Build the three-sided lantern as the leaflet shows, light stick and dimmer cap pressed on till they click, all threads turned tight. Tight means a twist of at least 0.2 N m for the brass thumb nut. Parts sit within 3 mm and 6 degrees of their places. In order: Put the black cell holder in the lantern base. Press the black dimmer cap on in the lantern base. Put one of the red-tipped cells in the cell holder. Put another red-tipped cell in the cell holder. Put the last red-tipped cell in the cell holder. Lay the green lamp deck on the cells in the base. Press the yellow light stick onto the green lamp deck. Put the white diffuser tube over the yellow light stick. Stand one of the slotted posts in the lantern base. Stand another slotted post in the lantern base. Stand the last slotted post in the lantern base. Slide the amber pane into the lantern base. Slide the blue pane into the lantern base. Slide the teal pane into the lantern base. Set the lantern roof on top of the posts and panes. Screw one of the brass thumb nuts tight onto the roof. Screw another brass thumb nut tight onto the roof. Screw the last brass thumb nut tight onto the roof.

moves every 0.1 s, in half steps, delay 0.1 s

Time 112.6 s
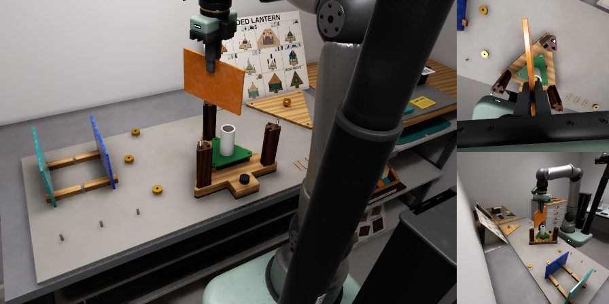C539 R502590443500600500558500582006e546531363

R578534522500490498500
R546542511500494498500
R515538502
R500522500
R500506500
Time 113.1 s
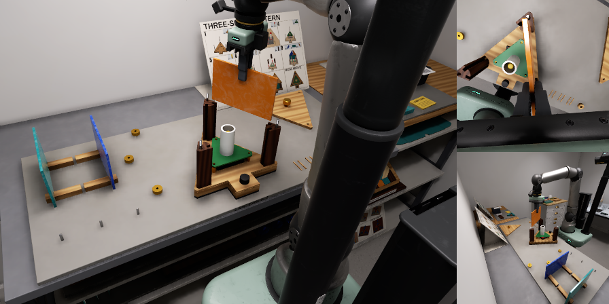C539 R516600447500600500552500585006e547531362

R500500500
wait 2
R500500500
R500502500
R502506500
R502510500
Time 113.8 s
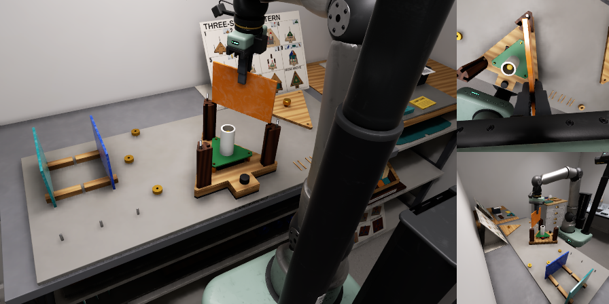C539 R516600447500600500552500585006e547531362

R500510500
R500510500
hold
hold
hold
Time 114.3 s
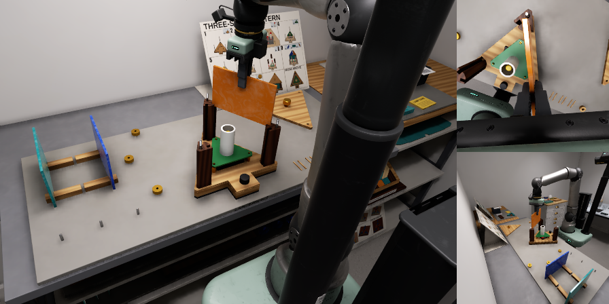C539 R516603447500600500552500585006e547531363

R500516500
R500536500
R500554500
R500564500
R500570500
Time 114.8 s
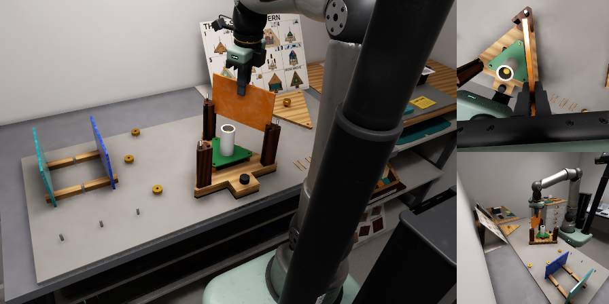C539 R516614447500600500552500585006e546531365

R500568500
R500560500
R500552500
R500536500
R500522500
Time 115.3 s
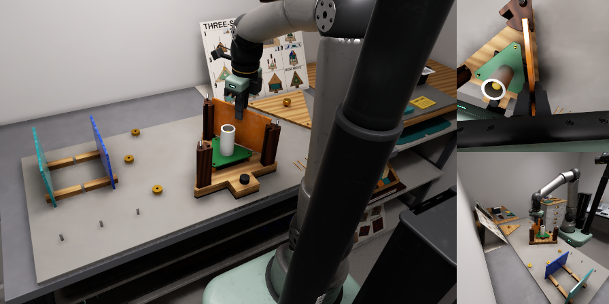C539 R516630447500600500552500585006e544532370

R500510500
hold
hold
R500502500500498500512
hold
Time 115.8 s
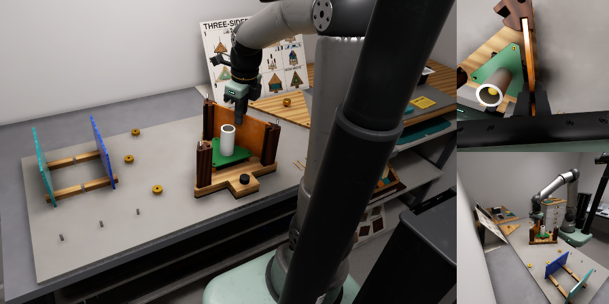C539 R516631447500600500552500585007e544532370

R500500500500500500500
hold
R500490500
R500472500
R493452498500502500500
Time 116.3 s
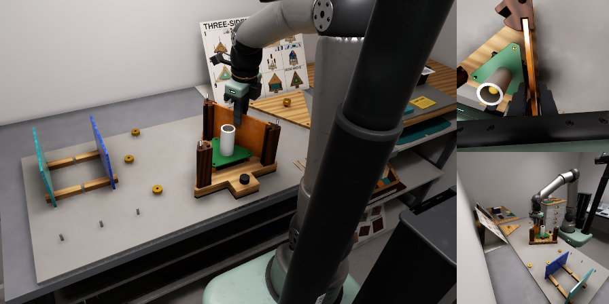C539 R516628447500600500552500586018e544532369

R483434496500506500500
R459438492500508500500
R428456485500512500500
R406476480500516500500
R401486477500516500500
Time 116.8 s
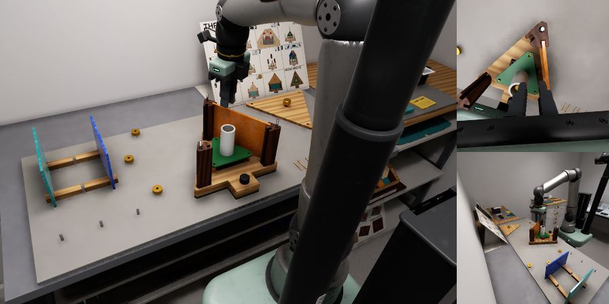C539 R499614443500600500561500579018e543532367

R401492477500514500510
R400498480500514500500
R400502480498516500500
R401502477498516500500
R401504477500514502500
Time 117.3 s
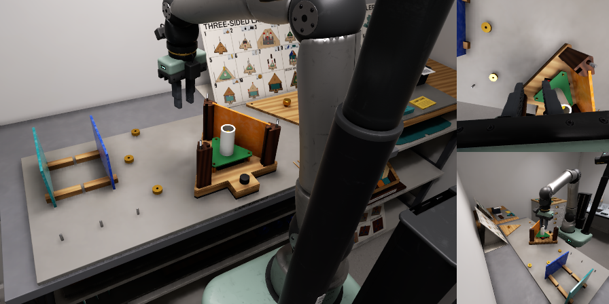C539 R471614437500600500572500569028e534534374

R400506478500514502500
R402508479500516500500
R401510477500516500500
R401512477500514502500
R402516479500514502500
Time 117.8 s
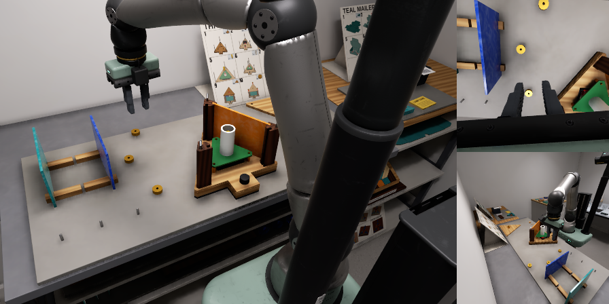C539 R446616431500600500581500559028e519541381

R406524480500516500500
R415532482500514500500
R434536486500512502500
R463536491500508502500
R483526496500504502500
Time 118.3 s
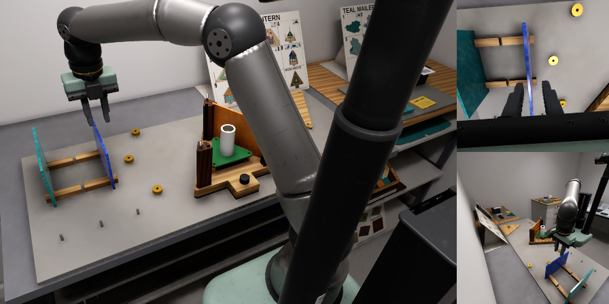C539 R426625427500600500587500549028e505549385

R494510500500502500500
R500502500
hold
hold
hold
R500514500
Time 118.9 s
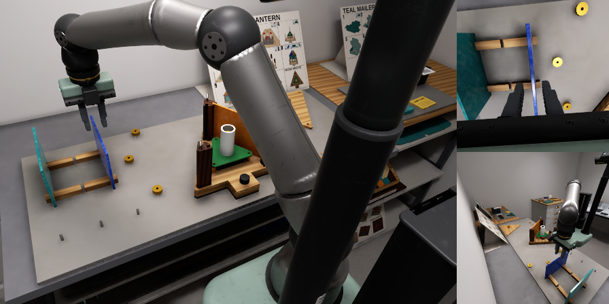C539 R426626427500600500588500548028e504550385

R500528500
R500540502
R500542500
R500538500
R500528500
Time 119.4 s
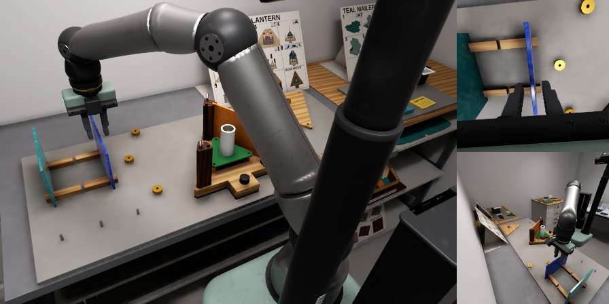C539 R426635427500600500588500548028e502551386

R500518500
R500508500
R500502500
R500500500
R500500500500500500472
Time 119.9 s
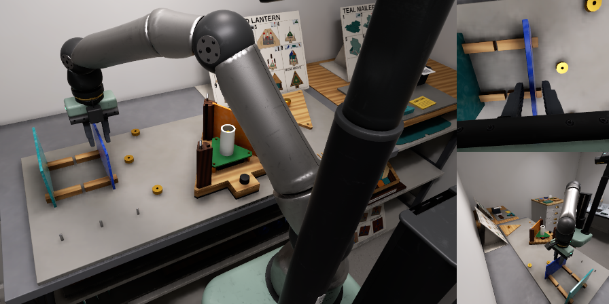C539 R426638427500600500588500548028e502552387

hold
R500500500
hold
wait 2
R500480500
R504456501500502500500
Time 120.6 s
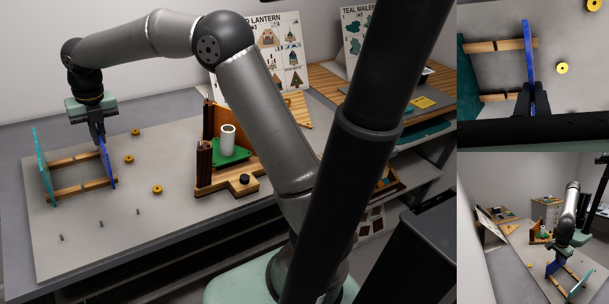C539 R426637427501600500588500548006e502552387

R519434501500508502500
R538422505500516500500
R559420506500520500500
R576430508500522500500
R587436509500522500500
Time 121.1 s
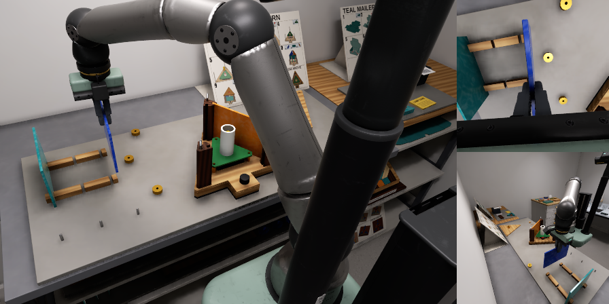C539 R439617428499600500594500535006e514543381

R591440508500522498500
R593444510500522498500
R593448510500522500500
R593450510500522500500
R596452511500522498500
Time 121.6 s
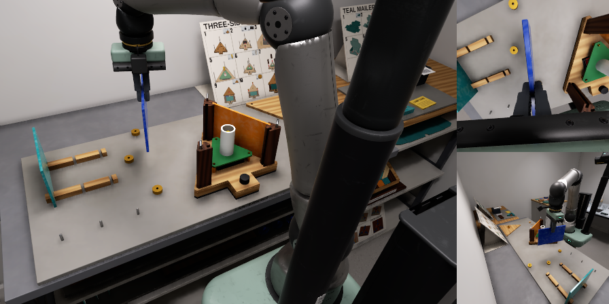C539 R462604431499600500599501516006e531534370

R598456510500522498500
R599462510500522500500
R595480509500516500500
R582500508
R551520506500502498500
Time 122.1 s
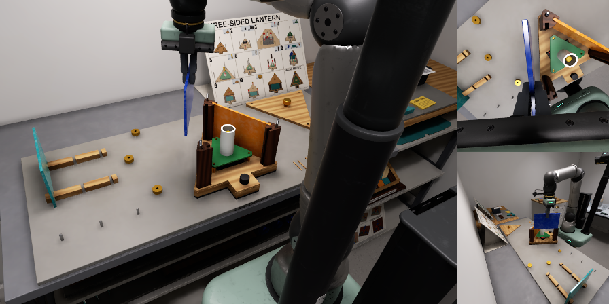C539 R490595434500600500600500498006e544531361

R519530501
R502522501
hold
hold
hold
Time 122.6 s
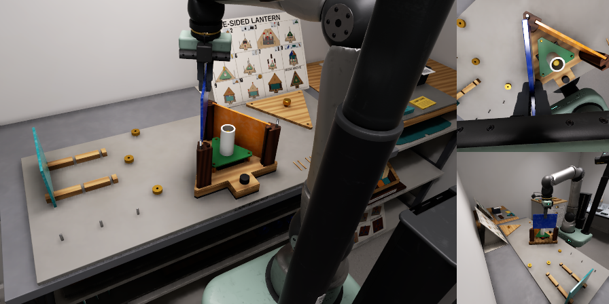C539 R493600434500600500600500498006e544531360

R500502500
R500504500
R500506500
R500508500
R500510500
R500510500
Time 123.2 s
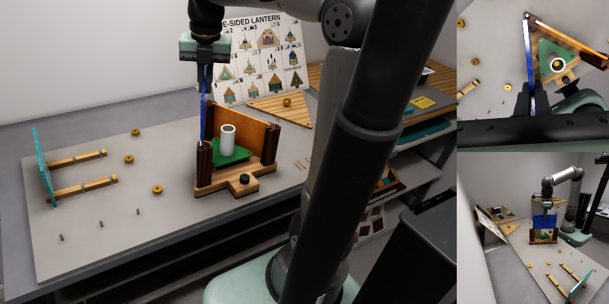C539 R493601434500600500600500498006e544531361

R500508500
hold
R500500500
hold
hold
R500516500
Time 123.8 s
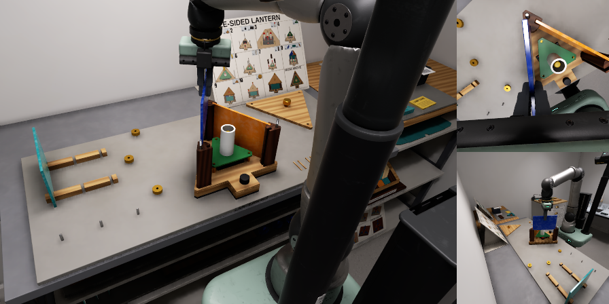C539 R493603434500600500600500498006e544531361

R500536500
R500554500
R500564500
R500570500
R500570500
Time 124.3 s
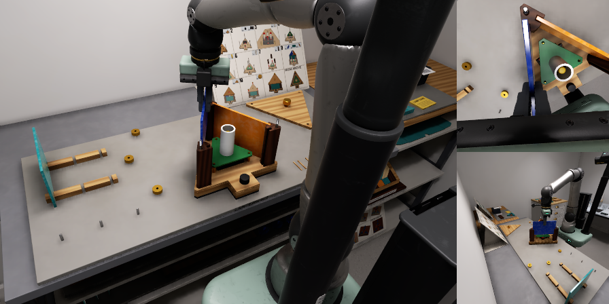C539 R493618434500600500600500498006e542531364

R500562500
R500552500
R500534500
R500520500
R500510500
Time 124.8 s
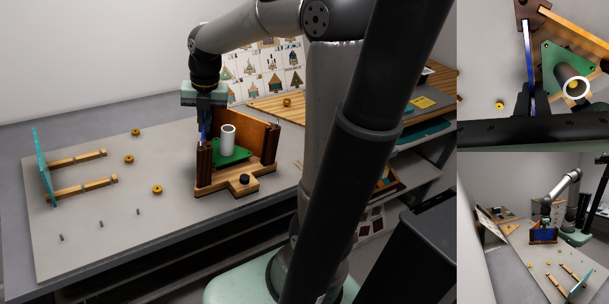C539 R493631434500600500600500498006e539532368

hold
hold
R500500500
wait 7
R500500500500500500512
hold
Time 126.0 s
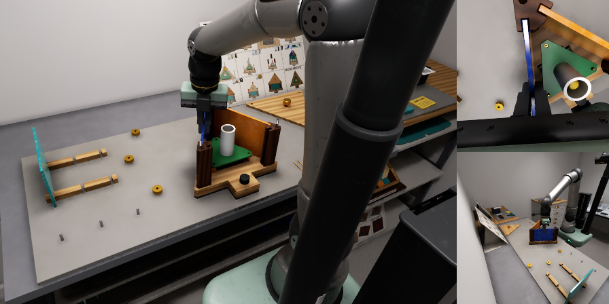C539 R493631434500600500600500498018e539532368

hold
hold
R500496500
R500480500
R496460499
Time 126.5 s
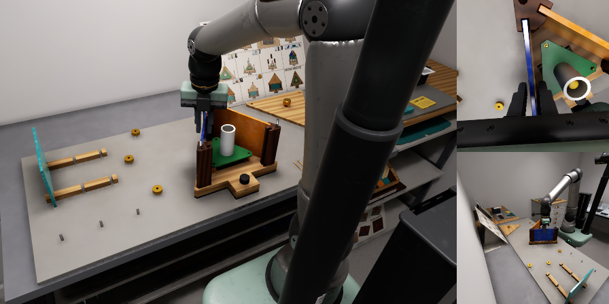C539 R492628434500600500600500498018e540532367

R482440494500496500500
R460432489502492500500
R432448482502488500500
R408472478502486500500
R397486476502484501500
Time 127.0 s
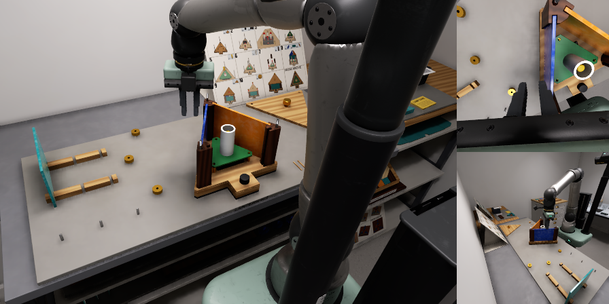C539 R478615431500600501600500506018e538532366

R395492475504484501510
R395498475504486501500
R395502475502486501500
R397502475502484501500
R397504475502484501500
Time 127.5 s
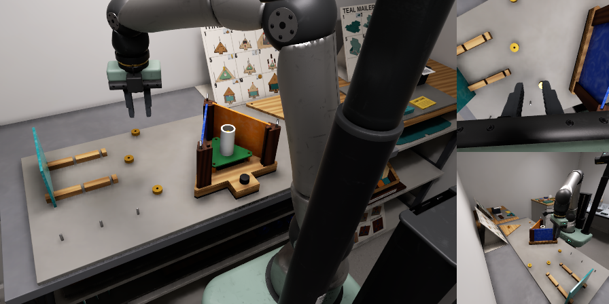C539 R446614423499600505597500523028e524537373

R395506475502484501500
R395506475502484501500
R395508475504486501500
R397512475505486503500
R397516475503484503500
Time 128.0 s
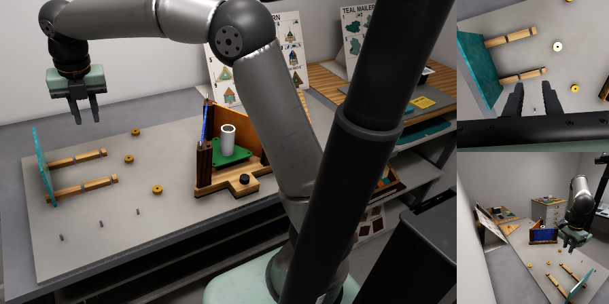C539 R417617416498600507593500536028e504547378

R399520476503484503500
R403528477502486501500
R417534480502486501500
R443536488502490501500
R471532493502494501500
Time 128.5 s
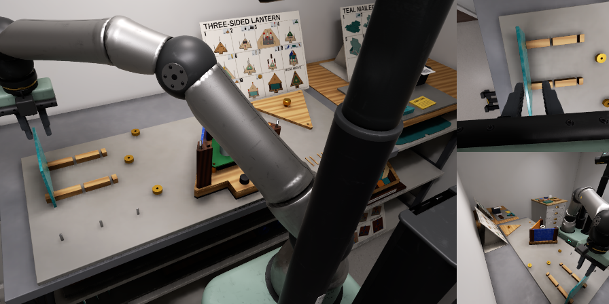C539 R397624411496600509588499547028e486562380

R489518497500496502500
hold
R500500502
hold
R500504500
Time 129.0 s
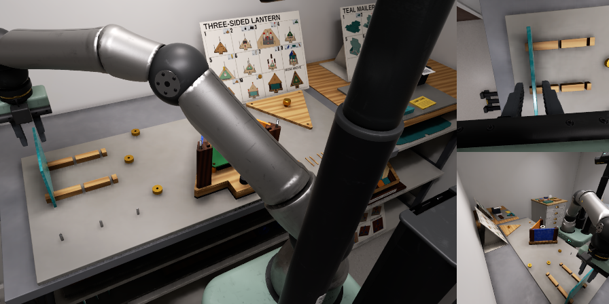C539 R395626410495599509588500548028e485563380

R502514500
R502526501
R500538502
R500544500
R500540498
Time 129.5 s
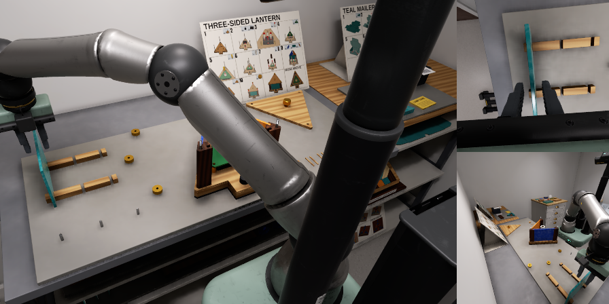C539 R395636410495599509588500548028e484564380

R500528500
R500514500
R500506500
R500502500
hold
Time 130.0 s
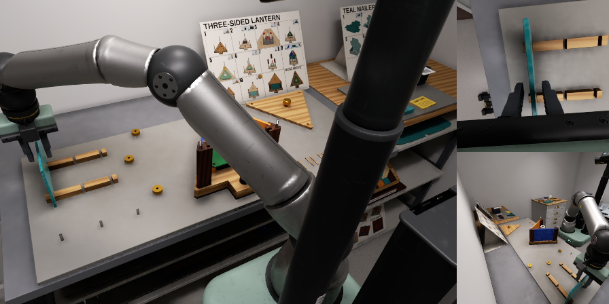C539 R395639410495599509588500548028e484565381

R500500500500500500472
hold
hold
hold
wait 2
R500480500
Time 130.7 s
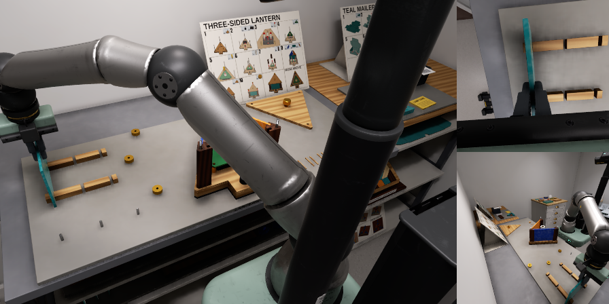C539 R395639411495599509588500548006e484565381

R502458500500498500500
R515434500500488502500
R530420503500476500500
R553420505500470500500
R572430507500468500500
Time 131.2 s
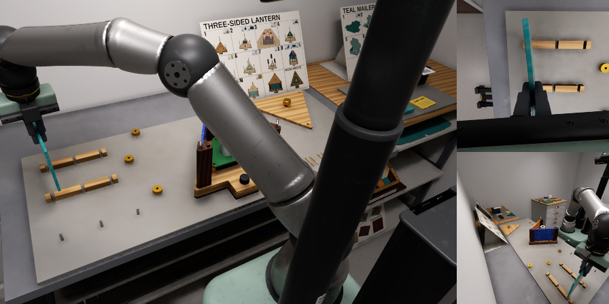C539 R404620411493599508577500564006e492556380

R586438507500466500500
R590446506500466500500
R592454506500466498500
R597458507500466498500
R597460509500466498500
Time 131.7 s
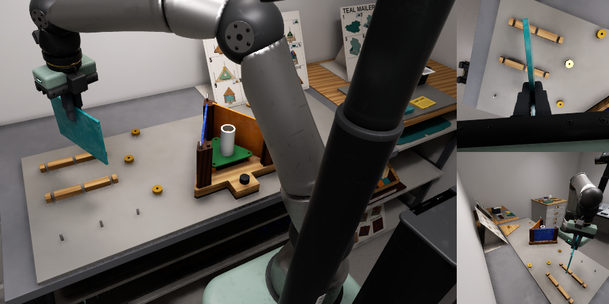C539 R430606413491599505552500585006e516540376

R599462508500466500500
R599466508500466500500
R601466508500466498500
R601468508500466498500
R599470508500466500500
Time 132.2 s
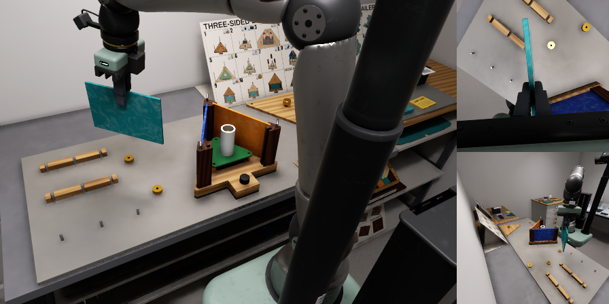C539 R457597415489599502522500598006e536532365

R601472509500466498500
R601474509500466498500
R601476508500466500500
R603476507500466500500
R603482509500466498500
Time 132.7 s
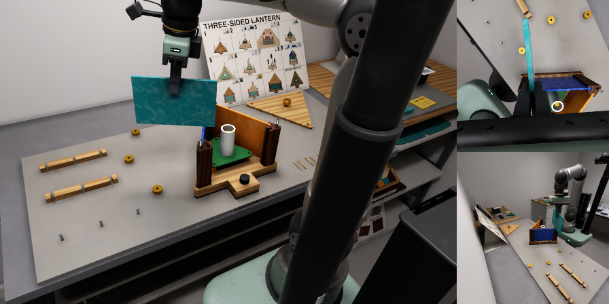C539 R485590417489599499489500599006e549530350

R603486509500466498500
R605494509500466498500
R603506507500466498500
R589526509500468500500
R567544506500472500500
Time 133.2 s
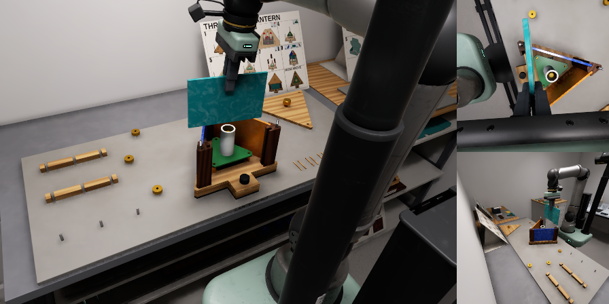C539 R510592419490599495461500592006e556531341

R538546503501480498500
R513538501501490498500
R502520501
R500506502
hold
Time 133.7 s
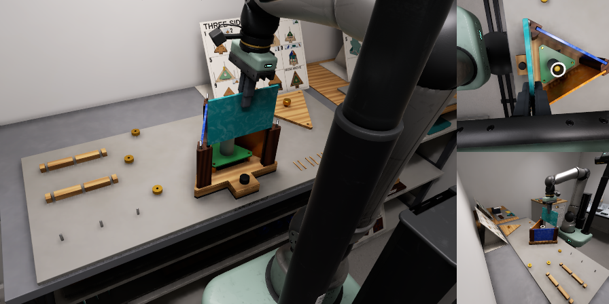C539 R515600420491599495452500588006e557531340

hold
R500500500
R500504500
R502506501
R502508501
R500510500
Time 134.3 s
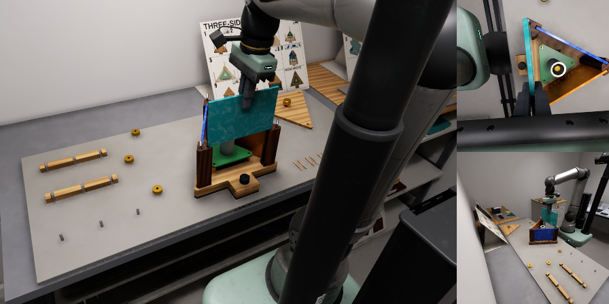C539 R515602420491599495452500588006e557531341

R498510500
R500508500
hold
hold
hold
R500516500
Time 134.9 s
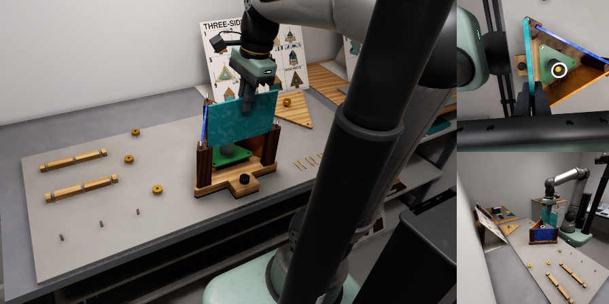C539 R515603420491599495452500588006e556531341

R500536500
R500554500
R500564500
R500568500
R500568500
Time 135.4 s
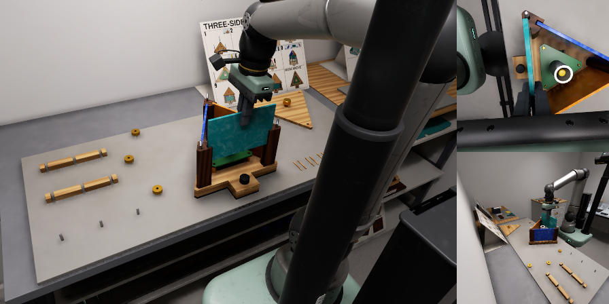C539 R515619420491599495452500588006e555530345

R500562498
R500552500
R500536500
R500522500
hold
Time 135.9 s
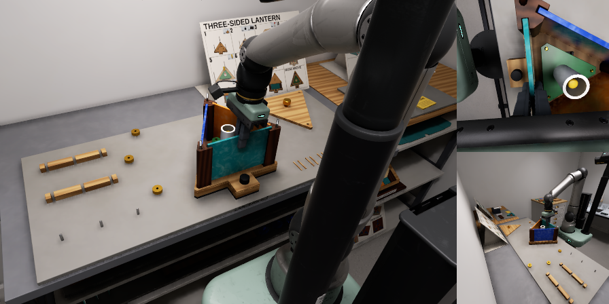C539 R515631420491599495452500588006e552530350

hold
R500502500
hold
R500500500
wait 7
R500500500500500500512
hold
